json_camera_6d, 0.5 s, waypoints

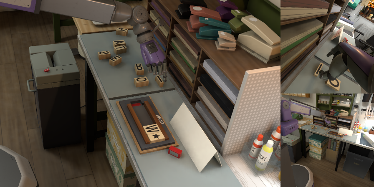R 77 -77 1392, 14 71 69, 40 59 -70, 34, tips 15 11 122, 15 84 123, 6 37 87, -9 31 78, -18 32 70. Base. Camera 1613, 8 -78 -61
{"arm": {"position": [0.077, -0.077, 1.392], "rotation": [0.903, -0.378, 0.203, 0.404, 0.590, -0.699], "gripper": 0.034, "thumb": [0.015, 0.011, 0.122], "index": [0.015, 0.084, 0.123], "middle": [0.006, 0.037, 0.087], "ring": [-0.009, 0.031, 0.078], "little": [-0.018, 0.032, 0.070]}, "base": [0.000, 0.000, 0.000]}

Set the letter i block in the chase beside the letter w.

{"arm": {"position": [0.079, -0.081, 1.410], "rotation": [0.924, -0.350, 0.152, 0.345, 0.597, -0.724], "gripper": 0.034, "thumb": [0.015, 0.011, 0.122], "index": [0.015, 0.084, 0.123], "middle": [0.006, 0.037, 0.087], "ring": [-0.008, 0.031, 0.077], "little": [-0.018, 0.031, 0.070]}, "base": [0.000, 0.000, 0.000]}
